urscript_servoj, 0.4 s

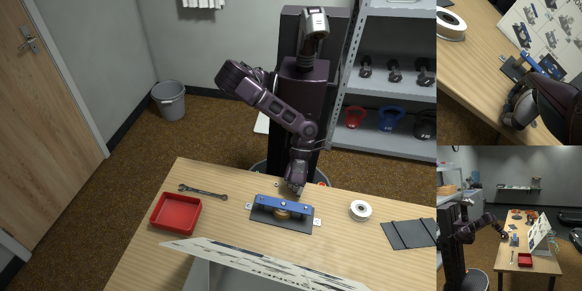R joints 128 9 -119 120 -105 64 -66, 435 53 -2, 0 0 -100, 100 1 0, 6, tips 14 25 90, 15 51 92, 6 38 53, -9 36 47, -18 35 43. Torso joints 463. Base. Camera 1013 40 771, -65 -28 -71, -32 95 -8
servoj([2.2371, 0.1495, -2.0851, 2.0925, -1.8307, 1.1136, -1.1486])
rq_move(235)
set_thumb([0.014, 0.025, 0.090])
set_index([0.015, 0.051, 0.092])
set_middle([0.006, 0.038, 0.053])
set_ring([-0.009, 0.036, 0.047])
set_little([-0.018, 0.035, 0.043])
set_torso([0.463])
set_base([0.000, 0.000, 0.0000])

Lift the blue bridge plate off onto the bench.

rq_move(210)
set_thumb([0.014, 0.021, 0.090])
set_index([0.014, 0.059, 0.091])
set_middle([0.006, 0.037, 0.060])
set_ring([-0.009, 0.034, 0.051])
set_little([-0.018, 0.033, 0.049])
set_base([0.000, 0.000, -0.0002])
